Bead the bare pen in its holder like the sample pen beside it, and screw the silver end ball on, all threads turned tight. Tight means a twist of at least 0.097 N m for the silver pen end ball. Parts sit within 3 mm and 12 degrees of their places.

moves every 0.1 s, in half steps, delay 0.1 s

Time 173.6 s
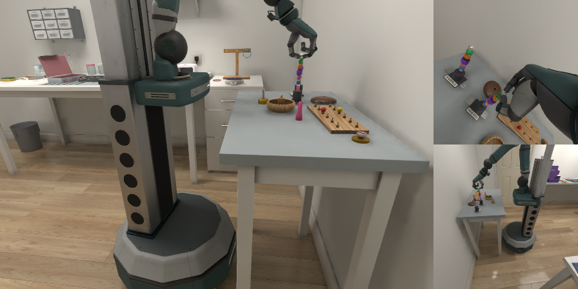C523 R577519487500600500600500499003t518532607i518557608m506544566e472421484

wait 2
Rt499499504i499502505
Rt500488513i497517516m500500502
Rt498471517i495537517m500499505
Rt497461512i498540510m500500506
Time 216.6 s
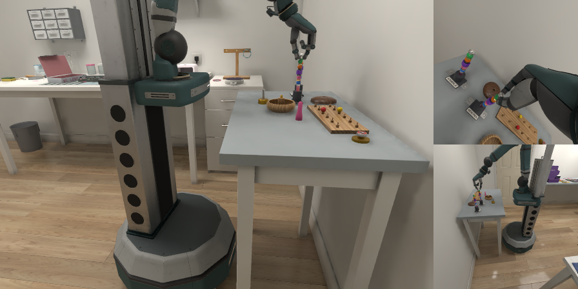C523 R576515488500600500600500500002t515534625i516560626m506543574e470421484

Rt500507499i500494499m500500497
Rm500500497
hold
Rt501505499i501495499m500500497
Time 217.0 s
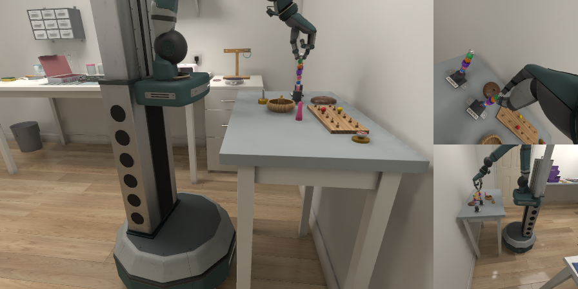C523 R576515488500600500600500500001t515535625i516559626m506544570e470421484

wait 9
Rt501504499i501496499m500500501
Rt500497500i500503500m500500502
Rt499495500i500505500m500500503
Rt496497500i504504500m500500503
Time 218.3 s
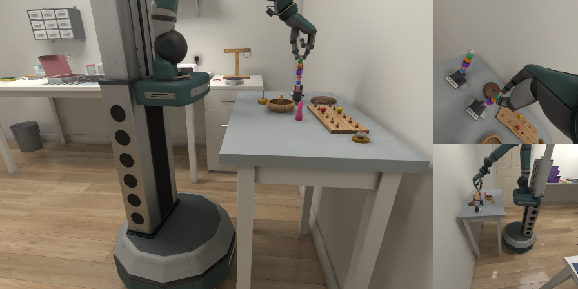C523 R576515488500600500600500500004t515533625i516561626m506544569e470421484

Rt491500500i508500500m500500503
Rt489504500i510496500
Rt490506500i508494500m500500502
Rt497507500i503494500
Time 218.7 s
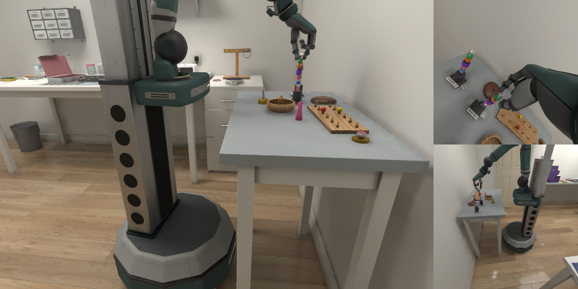C523 R576515488500600500600500500004t505533625i525561626m506544573e470421484

Rt503508499i498493499
Rt507508499i496492498m500501501
Rt507505500i496495499
Rt506503500
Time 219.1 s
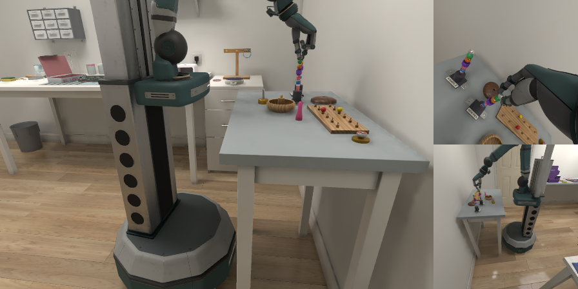C523 R576515488500600500600500500000t505540625i525555626m506544574e470421484

Rt506502500i497497499m500500501
Rt507502499i497497498
Ri496497498
Rt507503498i496497498
